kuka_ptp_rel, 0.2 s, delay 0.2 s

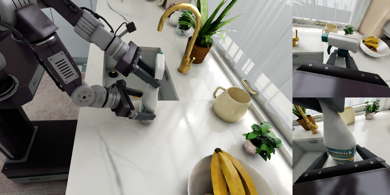R joints 22 37 118 128 42 -157, 590 -250 63, 84 24 -50, 27 -96 0, 110. L joints -48 52 49 -50 35 61, 611 -250 193, 82 -25 -52, -30 -95 -1, 32. Torso joints 605. Camera 461 -674 561, 20 67 -72, 98 -14 15

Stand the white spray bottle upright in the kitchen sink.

R: PTP_REL {A1 3.16, A2 -1.81, A3 4.59, A4 -1.45, A5 2.48, A6 -2.30}
L: PTP_REL {A1 -0.07, A2 -0.49, A3 -2.10, A4 2.51, A5 1.79, A6 -3.10}
L: GRIP(1.4)
